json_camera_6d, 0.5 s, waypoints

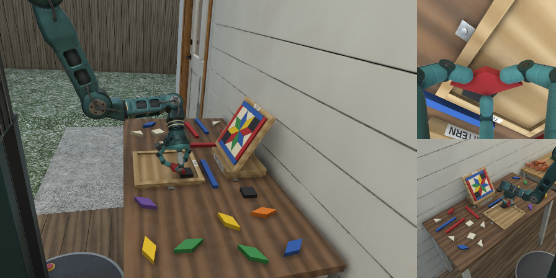R -125 110 1074, -8 91 41, -36 -41 84, 39, tips 0 -27 136, 23 13 136, -25 14 136. Base. Camera 1431, 9 -90 -42
{"arm": {"position": [-0.125, 0.110, 1.074], "rotation": [-0.931, 0.076, -0.357, -0.355, -0.414, 0.838], "gripper": 0.039, "thumb": [0.000, -0.027, 0.136], "index": [0.023, 0.013, 0.136], "middle": [-0.025, 0.014, 0.136]}, "base": [0.000, 0.000, 0.000]}

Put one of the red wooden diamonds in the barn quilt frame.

{"arm": {"position": [-0.143, 0.104, 1.112], "rotation": [-0.988, -0.031, -0.152, -0.125, -0.418, 0.900], "gripper": 0.024, "thumb": [0.000, -0.026, 0.135], "index": [0.020, 0.012, 0.134], "middle": [-0.021, 0.011, 0.134]}, "base": [0.000, 0.000, 0.000]}
